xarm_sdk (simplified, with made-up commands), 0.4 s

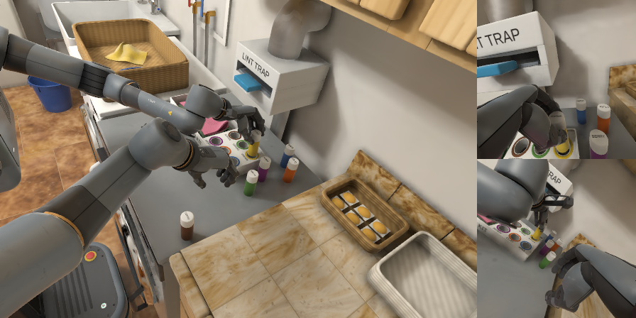R 499 -264 146, 14 0 -99, 99 1 14, 34, tips 17 21 123, 26 72 125, 6 72 124, -15 72 121. L 715 -143 121, 36 -38 -85, -90 -38 -21, 26, tips 16 -25 124, 25 -68 125, 6 -67 125, -14 -61 121. Base. Camera 254 -660 668, 45 57 -69, 85 -52 13
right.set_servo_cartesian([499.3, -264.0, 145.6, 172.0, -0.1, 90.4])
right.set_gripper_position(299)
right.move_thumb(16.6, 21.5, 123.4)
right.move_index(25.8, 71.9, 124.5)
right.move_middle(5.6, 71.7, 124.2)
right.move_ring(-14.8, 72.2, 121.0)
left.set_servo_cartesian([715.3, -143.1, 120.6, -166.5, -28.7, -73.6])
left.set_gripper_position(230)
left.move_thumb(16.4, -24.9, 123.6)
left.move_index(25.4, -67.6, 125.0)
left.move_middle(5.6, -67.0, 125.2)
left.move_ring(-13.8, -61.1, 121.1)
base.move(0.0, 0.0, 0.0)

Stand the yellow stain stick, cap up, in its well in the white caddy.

right.set_servo_cartesian([499.2, -263.9, 145.6, 172.0, -0.2, 90.4])
right.move_thumb(16.6, 21.1, 123.7)
right.move_index(25.6, 72.4, 124.6)
right.move_middle(5.6, 72.2, 124.6)
right.move_ring(-15.1, 71.9, 120.7)
left.set_servo_cartesian([715.7, -143.7, 99.1, -166.1, -28.1, -73.8])
left.set_gripper_position(99)
left.move_thumb(17.7, -36.5, 121.3)
left.move_index(25.0, -62.2, 123.6)
left.move_middle(5.6, -61.9, 123.7)
left.move_ring(-14.0, -61.0, 121.2)
